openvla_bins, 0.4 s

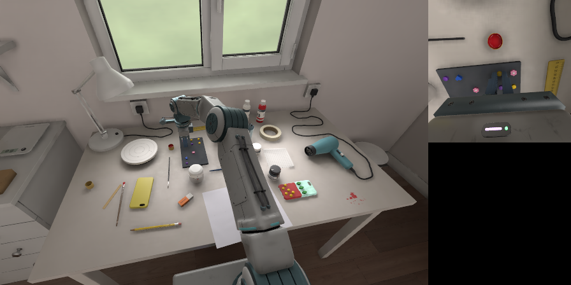R -144 6 958, 0 74 67, -19 -66 73, 10. Base. Head -11 42. Camera 1421, 0 -74 -67

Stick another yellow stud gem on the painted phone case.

155 118 99 128 128 128 12 128 128 128 128 128
